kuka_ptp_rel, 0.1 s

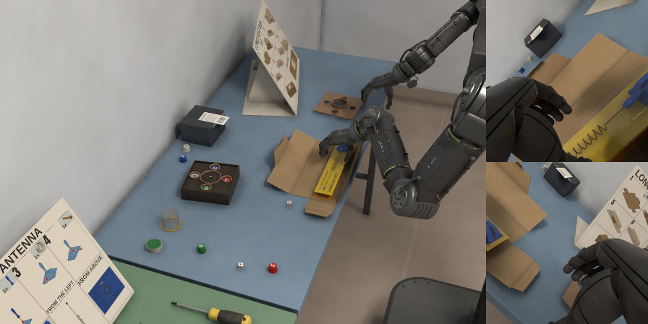R joints 29 84 -70 136 9 -49 79, 379 -281 896, 9 1 -100, 99 8 9, 62, tips 12 2 105, 18 77 106, 3 76 105, -10 77 102, -23 78 91. L joints 19 8 -58 102 -15 -80 56, 446 -44 838, 11 -1 -99, -99 8 -11, 53, tips 12 -7 104, 18 -72 105, 3 -72 105, -10 -73 102, -23 -74 92. Torso joints 780. Base. Camera 135 1431 1920, 31 -74 -60, -93 -37 -3

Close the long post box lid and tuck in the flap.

R: PTP_REL {A1 1.47, A2 -3.95, A3 0.55, A4 -1.21, A5 2.29, A6 -2.21, A7 -3.06}
R: GRIP(62.5)
L: PTP_REL {A1 -0.83, A2 3.44, A3 1.58, A4 2.68, A5 2.33, A6 1.26, A7 -0.93}
L: GRIP(47.1)
L: SET_thumb({thumb_x 1.0, thumb_y -5.0, thumb_z 0.0})
L: SET_index({index_x 0.0, index_y 2.0, index_z 0.0})
